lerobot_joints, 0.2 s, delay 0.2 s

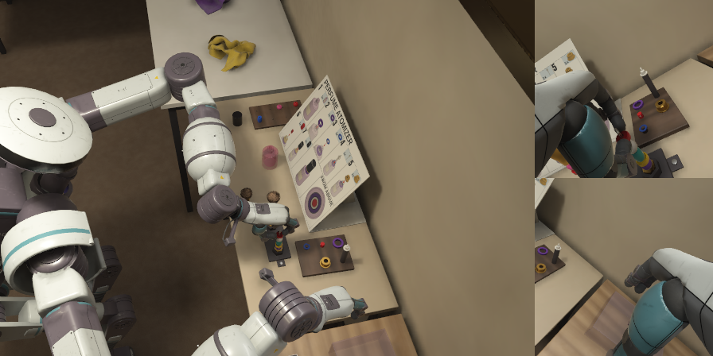R joints 126 91 -60 105 89 -83 14, 619 -598 296, 0 0 -100, 100 0 0, 119, tips 21 -14 152, 30 130 154, 6 130 155. L joints 133 6 -95 110 41 -88 98, 675 -263 106, 27 -7 -96, -95 16 -28, 5, tips 25 -39 134, 27 -74 136, 9 -55 80. Torso joints 276. Camera 306 -910 1409, 26 53 -81, 91 -41 3
{"right_j1.pos": 126.1, "right_j2.pos": 90.8, "right_j3.pos": -59.8, "right_j4.pos": 104.6, "right_j5.pos": 88.7, "right_j6.pos": -83.0, "right_j7.pos": 14.1, "right_grip.pos": 100, "right_thumb_x.pos": 21.3, "right_thumb_y.pos": -13.6, "right_thumb_z.pos": 151.9, "right_index_x.pos": 29.9, "right_index_y.pos": 129.6, "right_index_z.pos": 153.6, "right_middle_x.pos": 5.7, "right_middle_y.pos": 130.3, "right_middle_z.pos": 154.5, "left_j1.pos": 132.8, "left_j2.pos": 6.2, "left_j3.pos": -95.2, "left_j4.pos": 110.1, "left_j5.pos": 41.4, "left_j6.pos": -87.8, "left_j7.pos": 98.4, "left_grip.pos": 5, "left_thumb_x.pos": 25.0, "left_thumb_y.pos": -38.5, "left_thumb_z.pos": 133.6, "left_index_x.pos": 27.0, "left_index_y.pos": -73.6, "left_index_z.pos": 136.1, "left_middle_x.pos": 8.8, "left_middle_y.pos": -55.0, "left_middle_z.pos": 80.4, "t1.pos": 275.7}

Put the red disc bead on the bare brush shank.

{"right_j1.pos": 126.1, "right_j2.pos": 90.8, "right_j3.pos": -59.8, "right_j4.pos": 104.6, "right_j5.pos": 88.7, "right_j6.pos": -83.0, "right_j7.pos": 14.1, "right_grip.pos": 100, "right_thumb_x.pos": 21.2, "right_thumb_y.pos": -13.5, "right_thumb_z.pos": 151.9, "right_index_x.pos": 30.0, "right_index_y.pos": 129.5, "right_index_z.pos": 153.6, "right_middle_x.pos": 5.7, "right_middle_y.pos": 130.2, "right_middle_z.pos": 154.5, "left_j1.pos": 132.3, "left_j2.pos": 6.2, "left_j3.pos": -95.6, "left_j4.pos": 110.2, "left_j5.pos": 40.9, "left_j6.pos": -87.8, "left_j7.pos": 98.6, "left_grip.pos": 8, "left_thumb_x.pos": 25.0, "left_thumb_y.pos": -35.3, "left_thumb_z.pos": 133.7, "left_index_x.pos": 27.2, "left_index_y.pos": -77.3, "left_index_z.pos": 136.2, "left_middle_x.pos": 8.8, "left_middle_y.pos": -54.5, "left_middle_z.pos": 82.4, "t1.pos": 275.7}
